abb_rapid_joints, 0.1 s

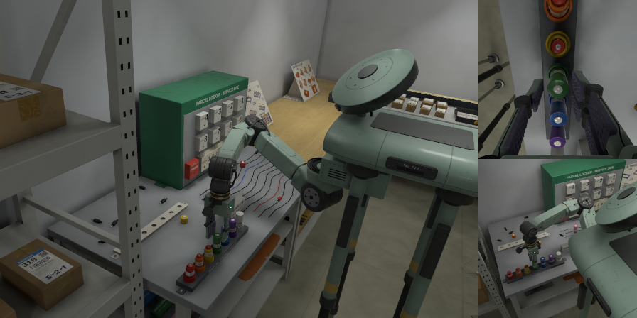R joints 21 108 -77 126 -68 89 17, 481 263 91, 0 0 -100, 100 -1 0, 39. Torso joints 592. Base. Camera -9 1142 857, 40 -81 -43, -88 -48 8
MoveAbsJ [21.3,108.3,-77.5,126.4,-67.8,88.9,17.2], vmax, fine, tool0;
g_MoveTo 39.1;
Set_torso [592.1];
Set_base [0.0,0.0,0.0];

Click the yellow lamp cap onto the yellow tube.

MoveAbsJ [22.5,109.5,-74.5,124.2,-65.2,91.2,15.0], vmax, fine, tool0;
Set_base [0.1,0.0,0.0];
